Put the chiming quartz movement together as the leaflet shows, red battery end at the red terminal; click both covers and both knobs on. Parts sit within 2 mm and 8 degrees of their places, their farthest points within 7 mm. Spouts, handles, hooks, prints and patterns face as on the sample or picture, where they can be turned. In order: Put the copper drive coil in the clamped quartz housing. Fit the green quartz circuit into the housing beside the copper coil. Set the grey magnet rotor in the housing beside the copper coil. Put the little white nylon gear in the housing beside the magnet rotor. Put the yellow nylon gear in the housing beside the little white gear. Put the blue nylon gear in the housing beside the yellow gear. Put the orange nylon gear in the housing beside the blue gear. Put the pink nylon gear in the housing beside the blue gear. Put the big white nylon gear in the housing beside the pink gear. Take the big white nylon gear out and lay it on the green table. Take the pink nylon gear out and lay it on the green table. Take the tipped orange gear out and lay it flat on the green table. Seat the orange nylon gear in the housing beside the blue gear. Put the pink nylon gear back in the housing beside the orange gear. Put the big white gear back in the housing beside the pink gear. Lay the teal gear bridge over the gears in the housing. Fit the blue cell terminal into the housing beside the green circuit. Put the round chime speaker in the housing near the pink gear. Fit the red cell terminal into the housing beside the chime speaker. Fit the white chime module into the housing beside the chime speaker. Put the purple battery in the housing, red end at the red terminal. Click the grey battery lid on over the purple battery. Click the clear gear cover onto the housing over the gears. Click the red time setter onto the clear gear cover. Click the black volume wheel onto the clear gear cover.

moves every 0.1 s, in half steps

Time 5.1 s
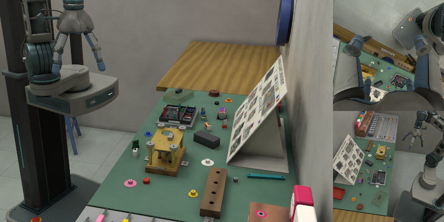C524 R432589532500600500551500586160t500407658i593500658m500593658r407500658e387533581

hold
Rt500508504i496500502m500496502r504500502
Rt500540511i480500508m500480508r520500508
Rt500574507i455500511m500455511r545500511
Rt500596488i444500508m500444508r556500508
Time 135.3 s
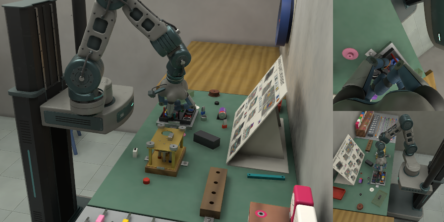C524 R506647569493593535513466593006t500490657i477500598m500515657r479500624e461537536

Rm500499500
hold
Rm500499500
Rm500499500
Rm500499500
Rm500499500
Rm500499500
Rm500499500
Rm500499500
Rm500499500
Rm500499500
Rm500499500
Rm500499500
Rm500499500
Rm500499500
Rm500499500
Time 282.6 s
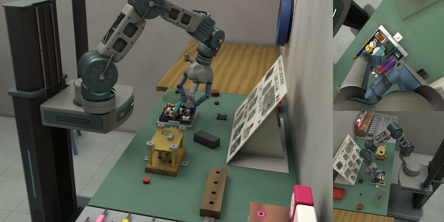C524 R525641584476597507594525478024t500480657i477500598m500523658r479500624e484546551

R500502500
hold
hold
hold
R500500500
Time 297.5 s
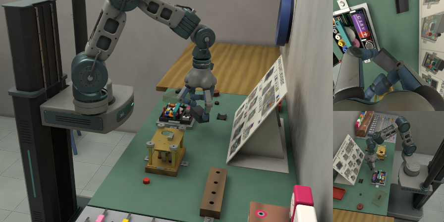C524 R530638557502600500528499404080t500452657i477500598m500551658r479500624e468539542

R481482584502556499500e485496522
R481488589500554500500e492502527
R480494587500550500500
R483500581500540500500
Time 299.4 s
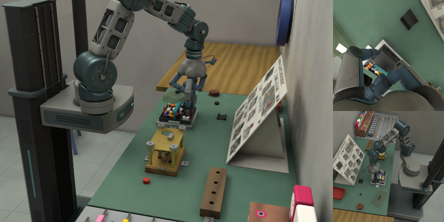C524 R525640585497600499477499403080t500452657i477500598m500551658r479500624e472541552

R502514499
R500514500
R498514501
R500512500
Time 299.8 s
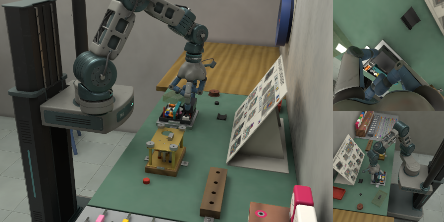C524 R525643585497600499477499403080t500452657i477500598m500551658r479500624e473542553

R500508500
R500506500
R500506500
hold
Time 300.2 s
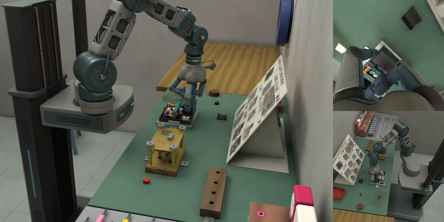C524 R525644585497600499477499403080t500452657i477500598m500551658r479500624e474542553

hold
hold
Rt500492500m500508500
Rt500489500m500511500
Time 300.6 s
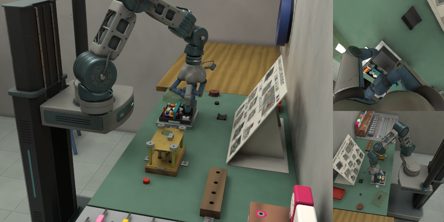C524 R525644585497600499477499403086t500448657i477500598m500553658r479500624e474542553

Rt500487500m500515499
Rt500497500m500505500
Rt500504500m500497500
Rm500494500
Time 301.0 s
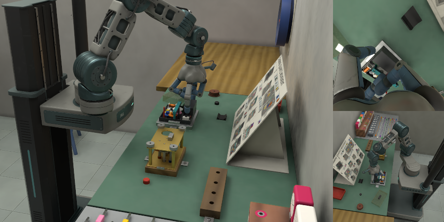C524 R525644585497600499477499403097t500444657i477500598m500560658r479500624e474542553

Rt500504500m500495500
hold
Rm500498500
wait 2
R500490500501500497500
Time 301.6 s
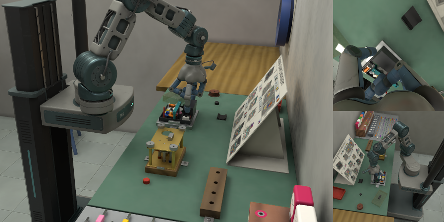C524 R525644585497600499477499403091t500446657i477500598m500556658r479500624e474542553

R499480498
R499476498501500497500
R499480498501500497500
R499488498
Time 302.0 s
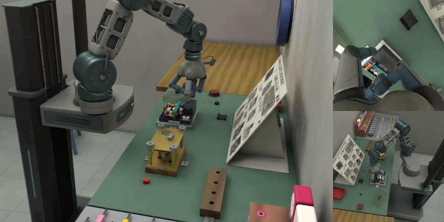C524 R525640585500600500477500403091t500446657i477500598m500556658r479500624e471540552

hold
hold
hold
Rt500519500m500487500
hold
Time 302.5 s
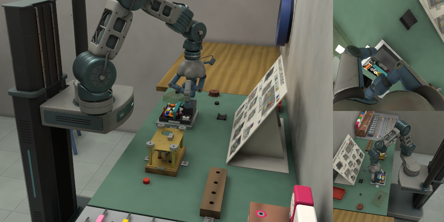C524 R525640584500600500477500403083t500451657i477500598m500553658r479500624e470540552

Rm500487500
Rm500488500
Rm500491500
hold
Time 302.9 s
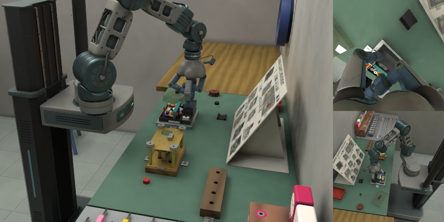C524 R525640584500600500477500403053t500465657i477500598m500538658r479500624e470540552

hold
hold
hold
R500504500
R500506500
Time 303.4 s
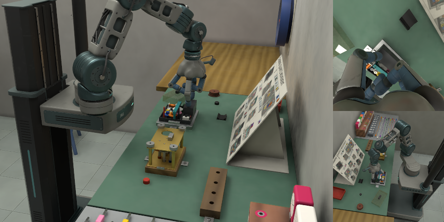C524 R525640584500600500477500403051t500465657i477500598m500535658r479500624e470540552

R500508500
R500510500m500499500
R500514500t500500501
R500518500m500498500
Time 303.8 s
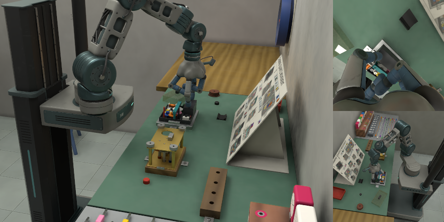C524 R525640584500600500477500403051t500465657i477500598m500535657r479500624e471540552

R500520500
R500524500t500500502m500497500
R500528500t500499502m500496500
R500532500m500495501
hold
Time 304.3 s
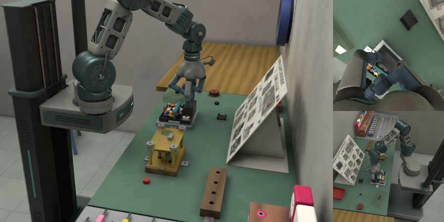C524 R525641585501600500477500403051t500467658i477500598m500536657r479500624e471540552

hold
R501520497498490501500t500497500m500497500
R500506500498478501500t500496499m500496500
R498486505500462500500t500496499m500496500
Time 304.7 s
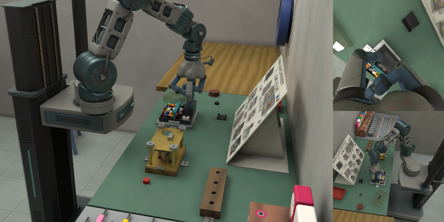C524 R525640585500600499487500401050t500464657i477500598m500533657r479500624e471540552

R496466514500450500500t500496500
R494460526500440500500t500500501m500501500
R492470539500434500500t500502501
R493482548500430500500t500503500m500503500
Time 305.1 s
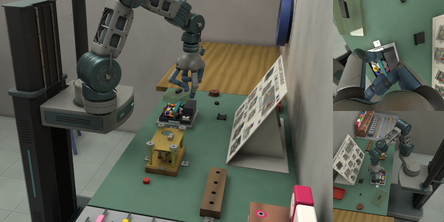C524 R524634591501600500531500405050t500464658i477500598m500533658r479500624e470538552

R490490547499430503500t500502500e506506519
R492496546499432503500
R490500543500432500500
R492504543502430499500
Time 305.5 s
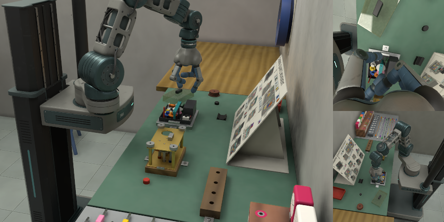C524 R522633600500600500573500431051t500465658i477500598m500535658r479500624e471539556

R493506541500430500500
R493508541500432500500
R493512541500432500500
R493512541500430500500
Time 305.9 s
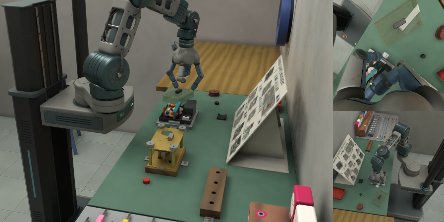C524 R520635609500600499597500475051t500465658i477500598m500535658r479500624e474540561

R495512540500430500500
R493512541501430502500
R491514542501432502500
R491514544500432500500
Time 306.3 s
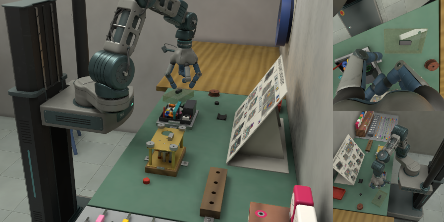C524 R519637618500600500597500525051t500465658i477500598m500535658r479500624e478541566

R491512544500432500500
R490512547500432500500e508516530
R489514550500434500500e509514532
R487514546500442500500e512510534
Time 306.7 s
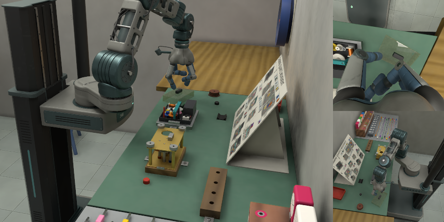C524 R516640628500600499574500568051t500465658i477500598m500535658r479500624e480543573

R491514544500450500500e509508529
R493514532502464499500
R494514522502476499500
R497510511500488500500
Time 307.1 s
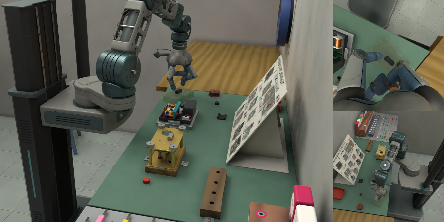C524 R515643634500600500555500583051t500465658i477500598m500535658r479500624e482545578

hold
hold
hold
hold
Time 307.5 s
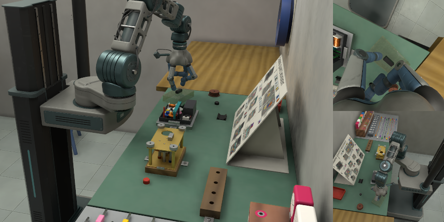C524 R515643634500600499555500583051t500465658i477500598m500535658r479500624e482545579

R503510501
R504518500
R503522498
R502520499
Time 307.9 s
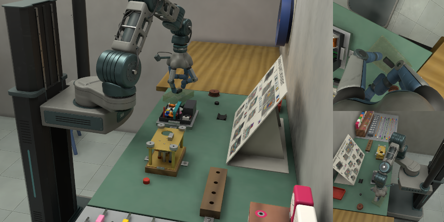C524 R515647634500600499555500583051t500465658i477500598m500535658r479500624e483546580

R500514500
hold
hold
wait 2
Rt500511500m500492500
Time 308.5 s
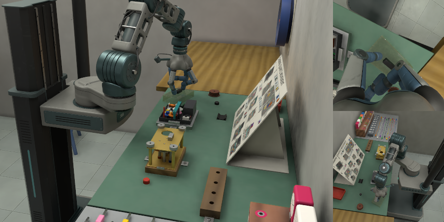C524 R515648634500600499555500583051t500465658i477500598m500535658r479500624e483547581

hold
Rm500493500
hold
Rt500502499m500496499
Rt500503499m500495499
Rt500504498m500493498
Rt500505498m500492498
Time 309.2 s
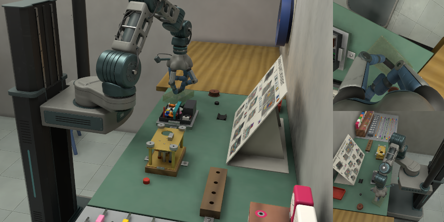C524 R515648634500600500555500583033t500475658i477500598m500527658r479500624e483547581

Rm500492497
Rt500506498m500491497
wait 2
R501488497500508500500
R499476494500520500500
R497464483500536500500
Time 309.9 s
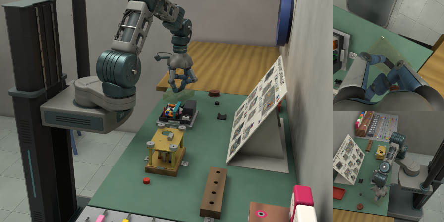C524 R516646634500600500561500580032t500476658i477500598m500527658r479500624e483546579

R496458472500550500500
R495456466500562500500
R494458464500566500500
R495464462500568500500
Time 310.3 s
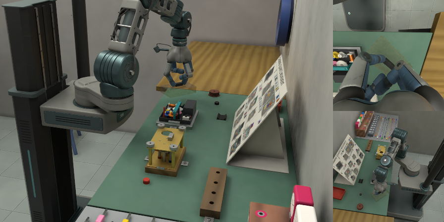C524 R514637627500600500588500548032t500476658i477500598m500527658r479500624e478542572

R496470461500570500500
R498476460499570503500
R499480462499568503500
R500484459500568500500
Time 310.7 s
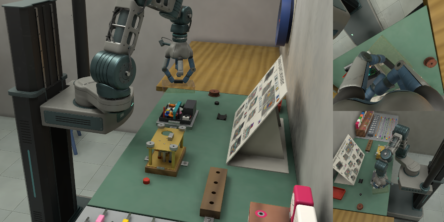C524 R514632619500600500600500500032t500476658i477500598m500527658r479500624e475539565

R499488457500570500500e475498473
R497492458498570501500
R497494458498568501500
R498496460500568500500
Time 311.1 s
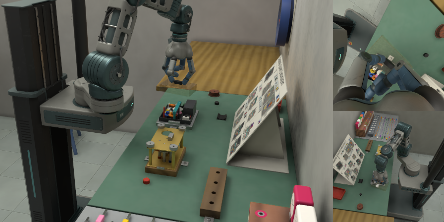C524 R513630610499600500588500452032t500476658i477500598m500527658r479500624e470538559

R497496458500570500500
R493496456500570500500
R493498456500568500500
R492498454500568500500
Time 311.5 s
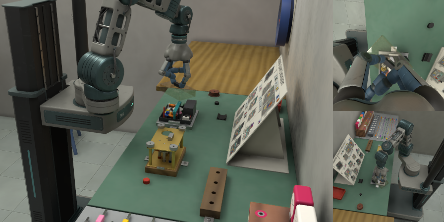C524 R512629601500600500554500416032t500476658i477500598m500527658r479500624e465537554

R491498452498568501500
R490500450498568501500
R491500448500566500500
R489500449500558500500
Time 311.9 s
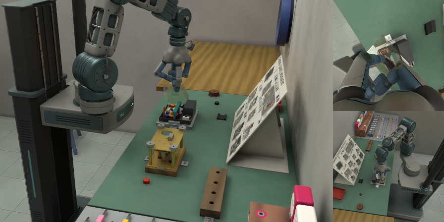C524 R511629591499600500507500400032t500476658i477500598m500527658r479500624e459536548

R492500454500548500500
R495504466498536501500
R496506477498524501500
R498506488500512500500
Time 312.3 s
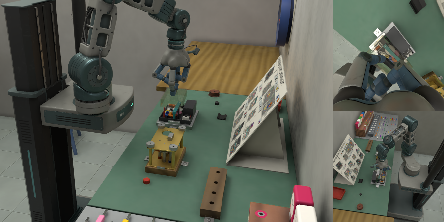C524 R509630583499600500479500402032t500476658i477500598m500527658r479500624e456535545

R500502496500504500500
hold
R500500500
hold
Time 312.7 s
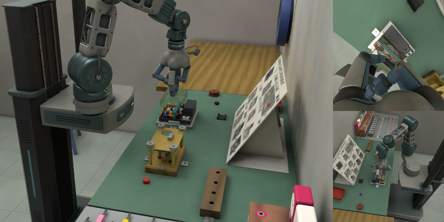C524 R509630582499600500477500403032t500476658i477500598m500527658r479500624e455535545

hold
hold
R498508501
R495518503
R497524502e500508509
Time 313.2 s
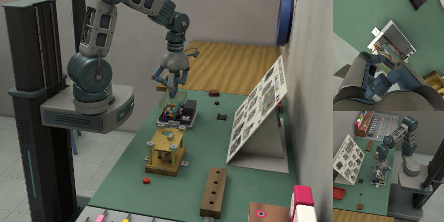C524 R508633583499600500478500403032t500476658i477500598m500527658r479500624e456535546

R500526500
R502526499
R502524499
R500514500
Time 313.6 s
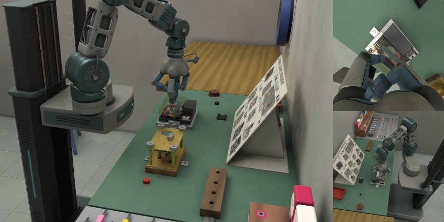C524 R509638582499600500478500403032t500476658i477500598m500527658r479500624e457537547

R500504500
hold
hold
hold
R500500500499502498500
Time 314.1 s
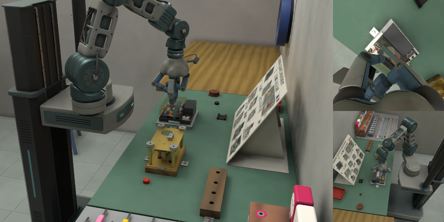C524 R509638582499600500477500403032t500476658i477500598m500527658r479500624e457537548

R503502501
R503504501499500498500
R502504499
R500504500
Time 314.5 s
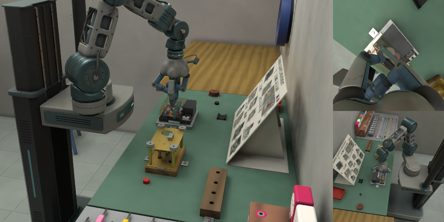C524 R509639582500600500477500403032t500476658i477500598m500527658r479500624e458537548

R500506500
R500506500
R500506500
hold
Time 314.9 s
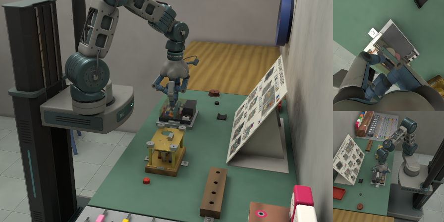C524 R509640583500600500477500403032t500476658i477500598m500527658r479500624e458537548

hold
R500500500
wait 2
Rt500489500m500508500
Rt500486499m500509500
Rt500486498m500508499
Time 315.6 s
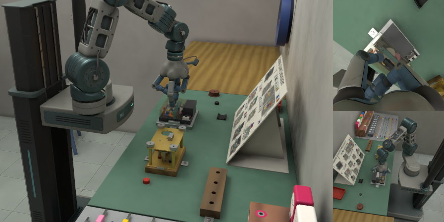C524 R509640583500600500477500403045t500467657i477500598m500532658r479500624e458537548

Rt500498500m500503500
Rt500505501m500499500
Rt500507501m500498500
hold
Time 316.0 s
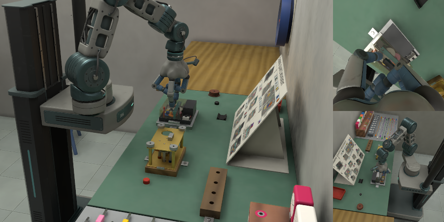C524 R509640583500600500477500403048t500467657i477500598m500534658r479500624e458537548

hold
Rt500501500m500499500
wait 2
R499504498
R499508498
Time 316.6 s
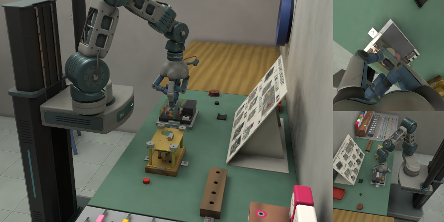C524 R509640582500600500477500403044t500469657i477500598m500532658r479500624e458537548

R499512498
R499516498
R499520498501500502500t500501501
R502522499
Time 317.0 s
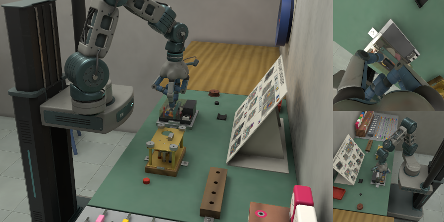C524 R509641583500600500477500403044t500470657i477500598m500533657r479500624e458537548

R501526497t500500502
R501530497m500499501
Rt500498502m500498502
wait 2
R501514497
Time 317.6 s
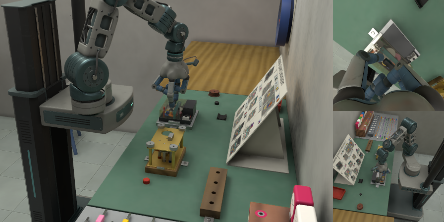C524 R509641583500600500477501403044t500471658i477500598m500533657r479500624e459537548

R500498496500500500500
R497478483503500498500
R494458464506500499500t500500498m500500499
R489452435506500499500t500501498
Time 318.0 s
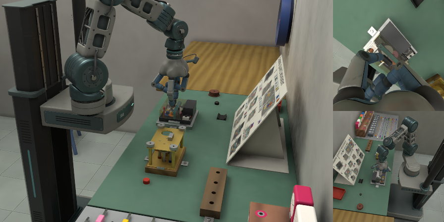C524 R508636579501600502477503403044t500469659i477500598m500532659r479500624e454536545

R484460410506500499500
R480472394509500500500
R479478390511500499500
R479484390511500499500
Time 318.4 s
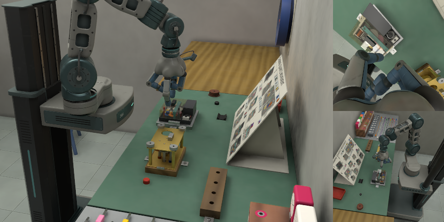C524 R505629559502600509477509403043t500470657i477500598m500532658r479500624e440534537

R477486389511500499500
R477488389512500498500
R478490388511500496500
R478490388511502496500
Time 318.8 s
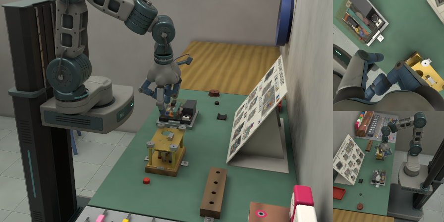C524 R500627536504598518478518404043t500470657i477500598m500532658r479500624e433533534

R478490388512502498500
R477492386512500498500
R477492386512500498500e514518448
R477494389511500499500e518524437
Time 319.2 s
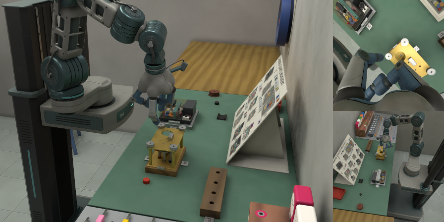C524 R495624512507596527478528406043t500470657i477500598m500532658r479500624e434535526

R477498389511500499500
R479510390512500498500
R482522391512500498500
R484538394511500499500
